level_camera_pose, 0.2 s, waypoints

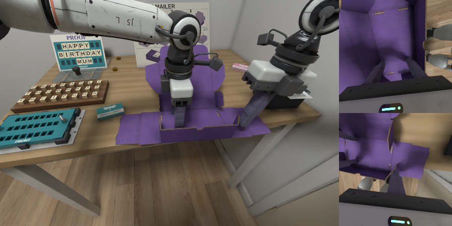R 217 292 270, -15 99 -2, 98 15 9, 0. L 23 329 309, 0 100 0, 9 0 -100, 76. Base. Head 4 44. Camera 344, 0 69 72, 100 0 0
R554573317485599498598515509000 L506582327500600500509500400076 B500500500 E500500

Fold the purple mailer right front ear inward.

R548572321478598498597522509000 L506586327500600500509500400076
